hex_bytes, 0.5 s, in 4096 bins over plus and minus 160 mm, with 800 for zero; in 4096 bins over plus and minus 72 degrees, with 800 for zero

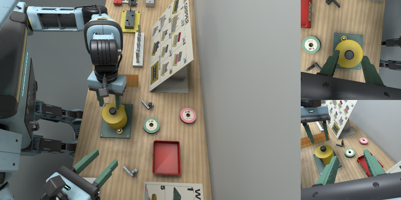R -109 493 52, 52 46 72, 85 -29 -43, 56. L -129 590 252, -6 94 -35, -98 0 18, 49. Camera 777, 2 91 42, 100 -3 0

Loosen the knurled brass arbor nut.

8008008008008008007E47207FCAAF80A7F8802752
